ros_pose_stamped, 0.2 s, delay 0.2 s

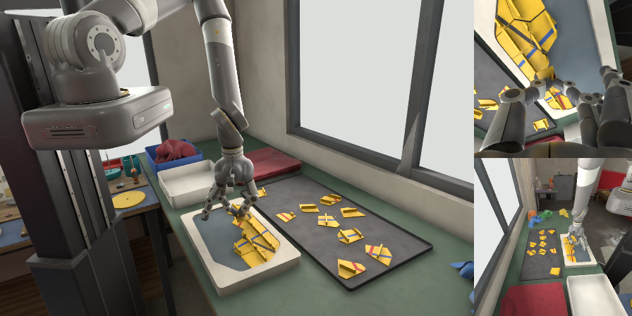R 296 184 93, -1 0 -100, -100 -4 1, 0, tips 0 -13 175, 30 95 177, 0 8 177, -30 96 176. Base. Camera 470 -570 560, -20 91 -36, 98 18 -8
pose: {position: {x: 0.2964, y: 0.1841, z: 0.0930}, orientation: {x: 0.721, y: -0.693, z: -0.002, w: 0.002}}
gripper: {position: 0.0000}
thumb: {thumb_x: 0.0000, thumb_y: -0.0130, thumb_z: 0.1750}
index: {index_x: 0.0303, index_y: 0.0945, index_z: 0.1766}
middle: {middle_x: 0.0000, middle_y: 0.0081, middle_z: 0.1773}
ring: {ring_x: -0.0303, ring_y: 0.0963, ring_z: 0.1757}
base: {forward: 0.0000, left: 0.0000, turn_left: 0.000}

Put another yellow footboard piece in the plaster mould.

pose: {position: {x: 0.2732, y: 0.1330, z: 0.0767}, orientation: {x: 0.877, y: -0.481, z: 0.001, w: 0.000}}
thumb: {thumb_x: 0.0000, thumb_y: -0.0005, thumb_z: 0.1696}
index: {index_x: 0.0303, index_y: 0.0944, index_z: 0.1767}
middle: {middle_x: 0.0000, middle_y: -0.0121, middle_z: 0.1671}
ring: {ring_x: -0.0303, ring_y: 0.0945, ring_z: 0.1767}
base: {forward: 0.0001, left: 0.0000, turn_left: 0.000}
